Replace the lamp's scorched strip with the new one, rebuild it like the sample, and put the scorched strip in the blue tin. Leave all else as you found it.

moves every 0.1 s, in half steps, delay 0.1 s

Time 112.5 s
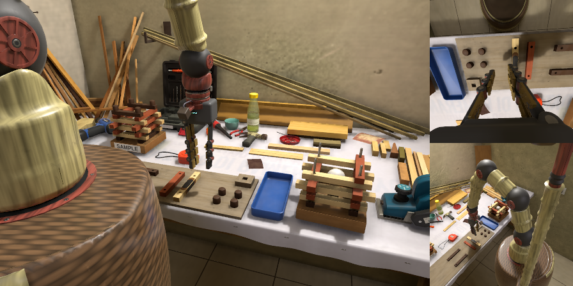C524 R482602447500600499406501535033e462438409

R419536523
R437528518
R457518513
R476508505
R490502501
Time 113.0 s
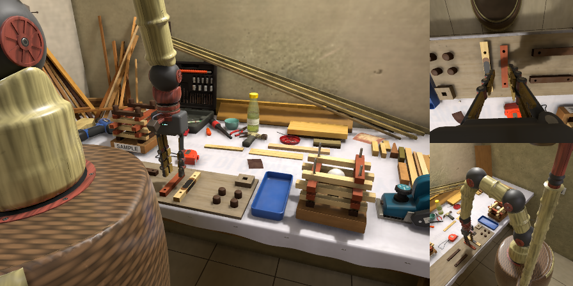C524 R465610452500600499406501535033e454443415

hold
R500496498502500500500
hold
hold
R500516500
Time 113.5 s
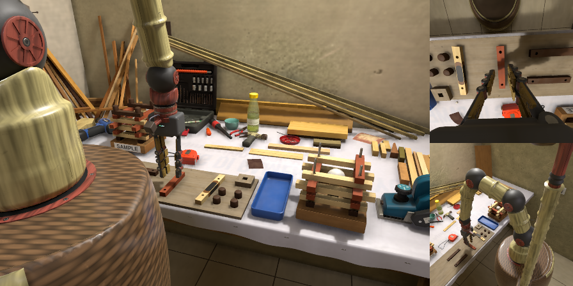C524 R464610452500600500406500535033e453443416

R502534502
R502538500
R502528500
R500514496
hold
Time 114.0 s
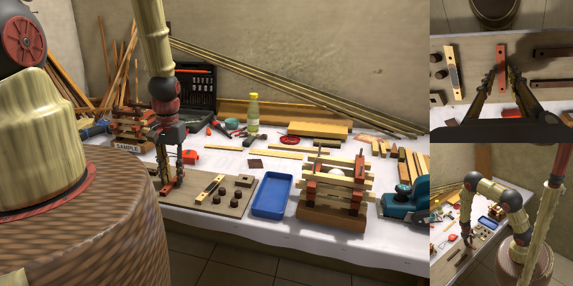C524 R464618453500600500406500535033e455450420

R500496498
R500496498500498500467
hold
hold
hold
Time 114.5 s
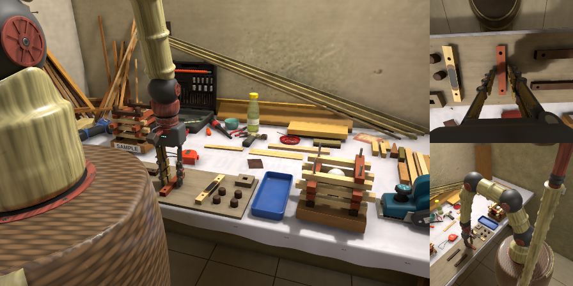C524 R464619452500600500406500535033e455450420

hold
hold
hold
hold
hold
